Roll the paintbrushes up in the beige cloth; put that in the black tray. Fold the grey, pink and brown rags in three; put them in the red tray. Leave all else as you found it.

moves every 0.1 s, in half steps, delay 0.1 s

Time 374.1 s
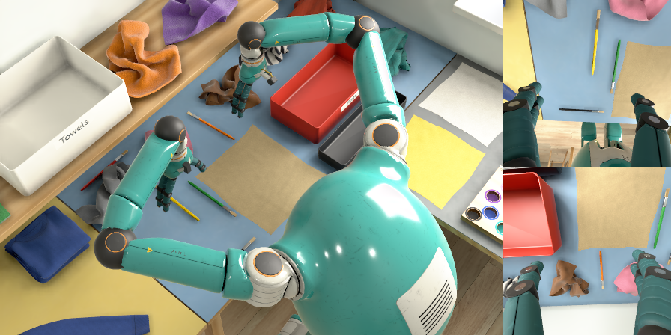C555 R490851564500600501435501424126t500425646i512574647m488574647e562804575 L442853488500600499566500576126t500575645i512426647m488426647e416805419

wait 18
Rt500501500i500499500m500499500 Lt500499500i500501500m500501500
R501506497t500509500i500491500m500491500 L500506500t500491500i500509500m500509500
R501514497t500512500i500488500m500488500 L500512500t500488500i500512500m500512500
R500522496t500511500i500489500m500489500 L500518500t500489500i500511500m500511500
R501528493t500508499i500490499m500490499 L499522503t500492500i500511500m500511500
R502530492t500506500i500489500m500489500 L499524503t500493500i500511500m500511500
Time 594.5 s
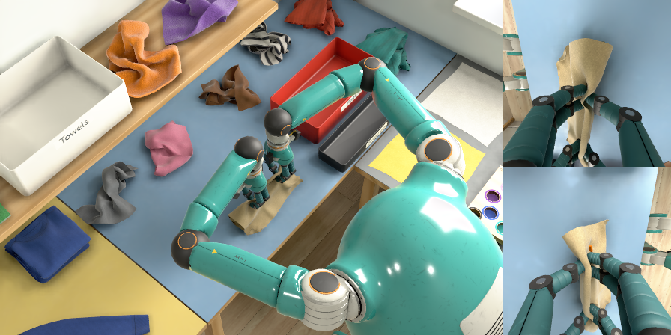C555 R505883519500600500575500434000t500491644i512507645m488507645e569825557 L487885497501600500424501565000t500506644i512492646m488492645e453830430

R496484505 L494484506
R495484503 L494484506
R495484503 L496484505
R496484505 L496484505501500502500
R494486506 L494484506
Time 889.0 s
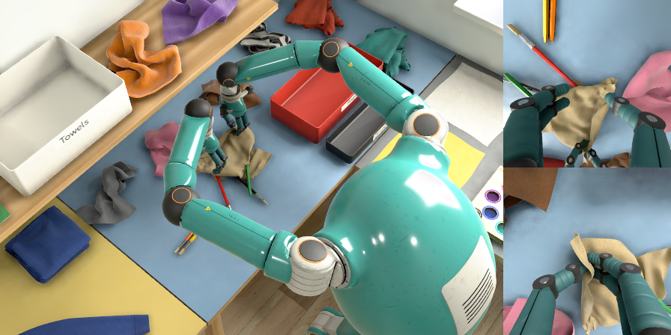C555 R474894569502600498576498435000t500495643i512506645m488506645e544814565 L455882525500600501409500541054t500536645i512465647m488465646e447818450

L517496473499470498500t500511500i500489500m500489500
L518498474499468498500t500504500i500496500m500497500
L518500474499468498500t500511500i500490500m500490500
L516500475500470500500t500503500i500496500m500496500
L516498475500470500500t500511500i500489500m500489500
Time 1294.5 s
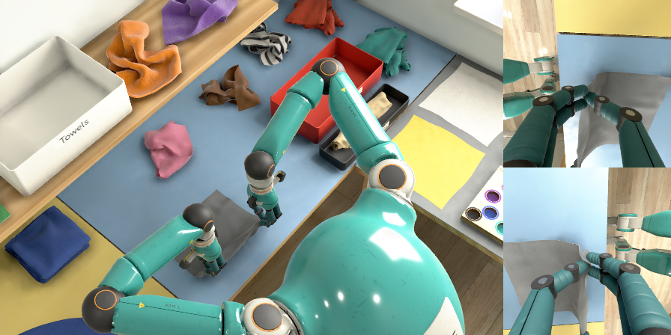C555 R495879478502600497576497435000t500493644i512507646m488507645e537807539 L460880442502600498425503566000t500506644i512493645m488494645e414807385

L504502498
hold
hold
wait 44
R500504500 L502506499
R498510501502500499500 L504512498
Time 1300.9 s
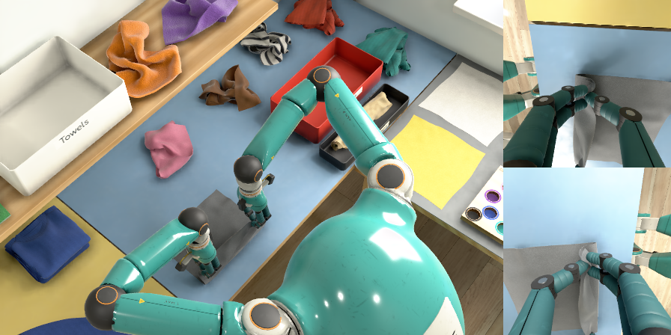C555 R487891486503600498576496435000t500493644i512507646m488507645e535814539 L454891448503600497424504565000t500506644i512493645m488494645e414813389

R484516513 L486516512
R489512508 L488512511
R492508507 L492508507
L496504502
R498502501 L498502501
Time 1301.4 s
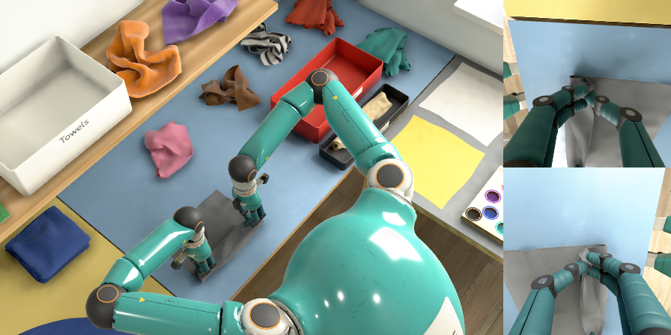C555 R484894489503600498576496435000t500493644i512507646m488507645e534816539 L451895450503600498424504565000t500506644i512493645m488494645e413815390

hold
R500500500500502500500
hold
hold
hold
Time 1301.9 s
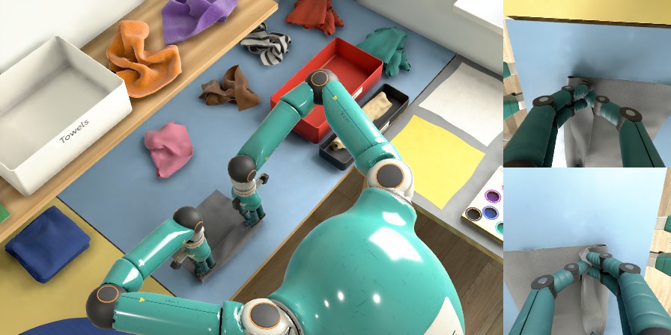C555 R484894489503600498575497434000t500493644i512507646m488507645e534816539 L451895451503600498424504565000t500506644i512493645m488494645e413815390

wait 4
R502498499 L504496498
R505494497 L506494494
R510490492 L509490491
R513488491 L510488490
R515486490 L512486489
R513488491 L513486491
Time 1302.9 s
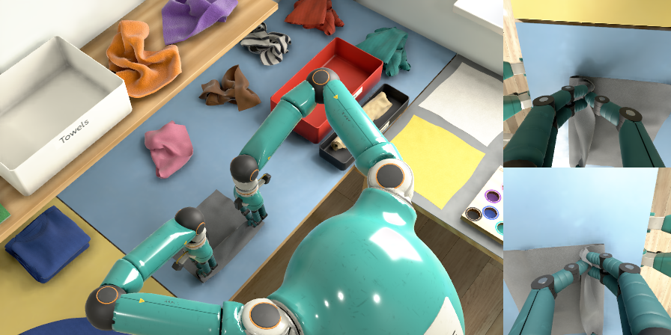C555 R486892487503600498575497434000t500493644i512507646m488507645e535815539 L453893448503600498424503565000t500506644i512493645m488494645e413814388

R512490489 L514488488
R514490488 L514492488
R516492487500498500500 L514492488
R516492487 L514492488
R516494487 L515494485
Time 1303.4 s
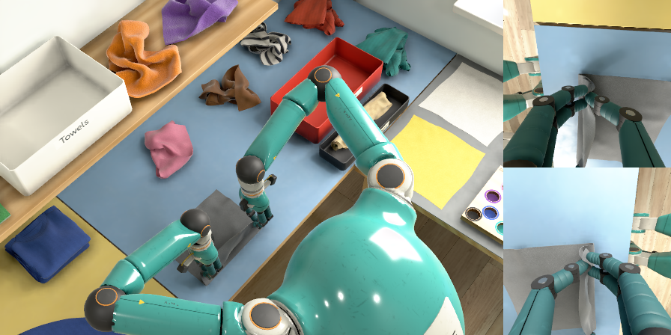C555 R490889484503600498576497435000t500493644i512507646m488507645e536813539 L457889445502600498424503565000t500506644i512493645m488494645e414812387

R514494488 L515494485
R514496488 L516496487
R514498488 L515500490
R515502490 L515504490
R511506492 L511506492
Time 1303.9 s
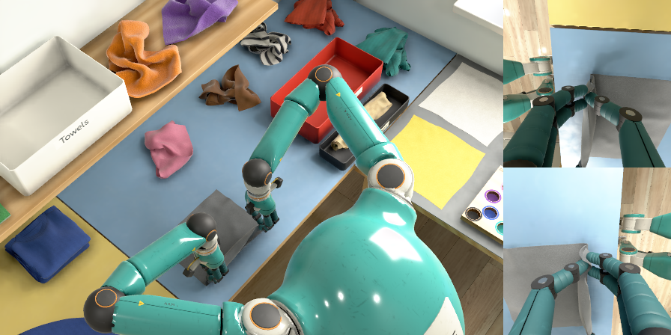C555 R494888481503600498576497435000t500493644i512507646m488507645e536813539 L460889442502600498424503565000t500506644i512493645m488494645e413812387

R504510495 L504508495e498496501
R498510501e497504499 L498510501
R492510507e501498502 L492510507
R487510509 L488510511
R488514511 L485514510
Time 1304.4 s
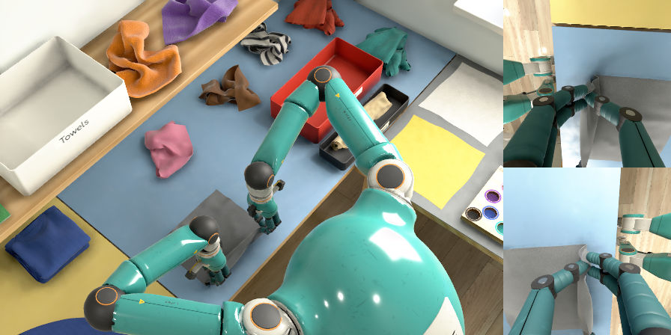C555 R494891481503600498576497435000t500493644i512507646m488507645e535814539 L460891442503600498424504565000t500506644i512493645m488494645e414812388

R484510513 L484510513
R484508513 L486508512
R486508512 L486508512
R490506510 L488506511
R492506507 L490504508
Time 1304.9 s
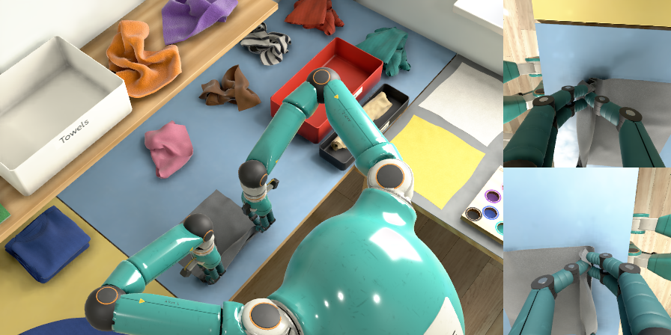C555 R490893484503600498576496435000t500493644i512507646m488507645e535816539 L456894445503600497424504565000t500506644i512493645m488494645e413814389

hold
R498500501
L500500500
hold
R500500500
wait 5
R502496499497500499500 L502496499499500498500
R503492496 L504492498498500496500
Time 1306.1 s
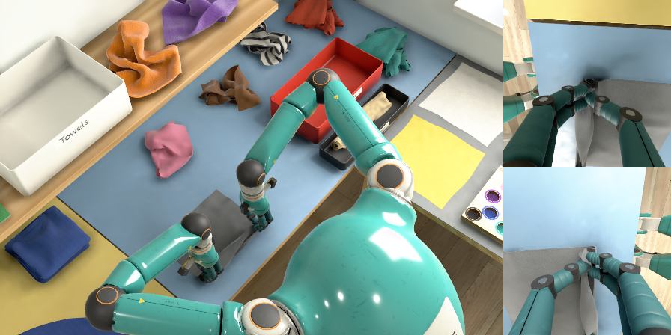C555 R489893484503600497576496435000t500493644i512507646m488507645e535816540 L456894446503600497424504565000t500506644i512493645m488494645e413814388

R504488495495500496500 L504488495497500495500
R508484493494500494500 L506486494497500495500
R508482493494502494500 L506484494494500494500
R508482493494502494500 L508482493494500494500
R506484494494500494500 L508482493494500494500
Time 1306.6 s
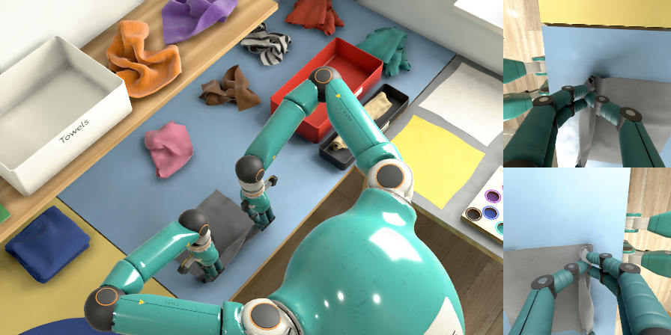C555 R491889483508599493575490435000t500493644i512507646m488507645e536815540 L458890444508599494425510565000t500506644i512493645m488494645e414812387

R508484493494500494500 L510486492494502494500
R510488490493500492500 L510490492493500492500
R512490489493500492500 L510492490493500492500
R514494488493500492500 L514492488493500492500
R514494488493500492500 L516494487492500490500
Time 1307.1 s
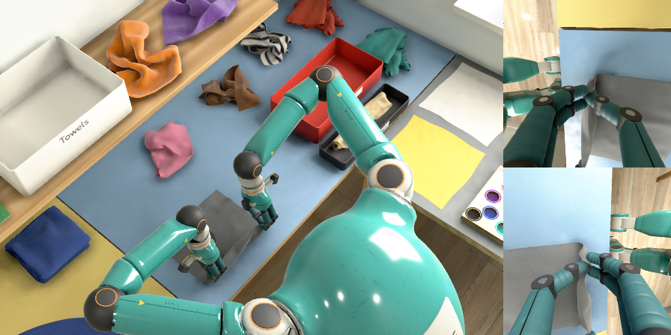C555 R494886480514598487574481435000t500493644i512507646m488507645e536814540 L461887442515598488426519564000t500506644i512493645m488494645e414812387

R514494488492500490500 L514496488492500490500
R514496488492500490500 L512496489493500492500
R514500488492500490500 L514498488491500491500
R512504489490500490500e501504502 L512502489490500490500
R510506492491500491500 L510506492492500490500
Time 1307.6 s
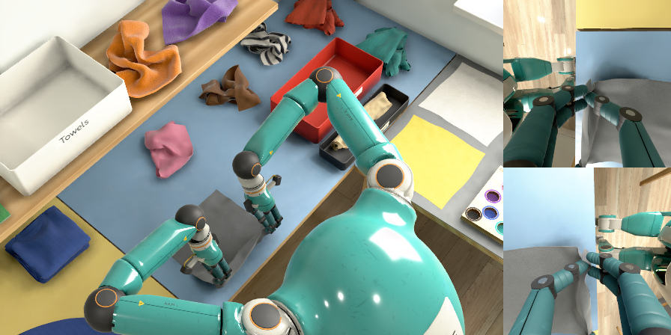C555 R498886476523595480572470437000t500493644i512507646m488507645e536815540 L465886438523595481428530562000t500506644i512493645m488494645e413813387

R506506494494500494500 L506508494494500494500
hold
R500500500499500498500 L502502499499500498500
hold
R500500500
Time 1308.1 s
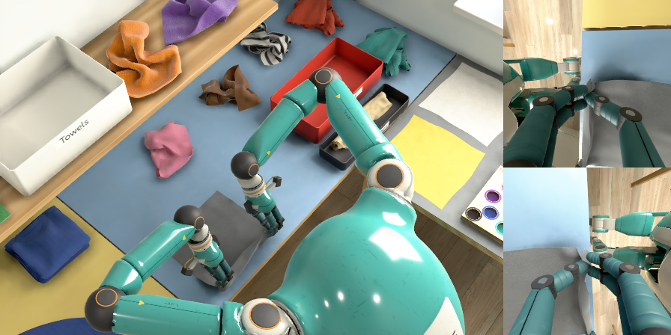C555 R499886476526594477571466438000t500493644i512507646m488507645e536816540 L466887437526594478429534562000t500506644i512493645m488494645e413814388

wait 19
R497500504 L496498502
R494500506 L492498507
R489500508499500498500 L490500510497500499500
R488502511498498496500 L488500511496500497500
R486502512498498496500 L485500510
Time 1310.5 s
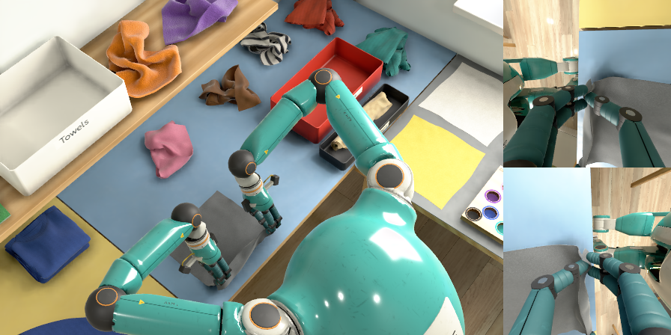C555 R497886478527593477571464439000t500493644i512507646m488507645e535817540 L464887439527593477429536561000t500506644i512493645m488494645e413814389

R486502512 L484500513499502498500
R486502512499500498500 L484502513
R486504512 L486504512497500499500
R486506512 L486506512
R486508512 L486508512
